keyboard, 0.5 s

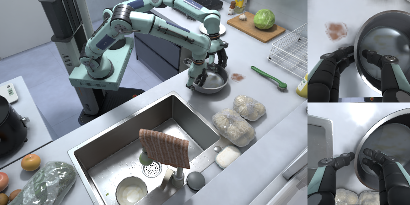R 214 841 834, 5 100 5, 73 -7 68, 22, tips 0 -22 176, 15 23 177, -15 22 177. L 366 837 970, 23 89 -39, -75 -9 -65, 17, tips 0 21 176, 15 -19 178, -15 -18 177. Camera 1741, -2 76 65, 100 2 0

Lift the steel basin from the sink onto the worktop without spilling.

R> z33 thumb 0 -12 0 index 0 11 0 middle 0 12 0 L> r1 z38 thumb 0 12 0 index 0 -13 0 middle 0 -15 0
